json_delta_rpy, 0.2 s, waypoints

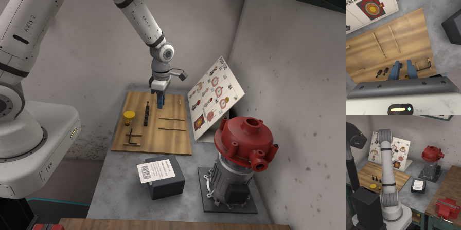R 458 305 164, 6 1 -100, -17 -99 -2, 19. Base. Camera 507 -429 637, 1 82 -58, 99 7 11

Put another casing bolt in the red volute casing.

{"arm": {"position": {"x": -28.9, "y": 41.0, "z": -24.2}, "rotation": {"roll": -0.3, "pitch": 1.2, "yaw": 5.8}}}
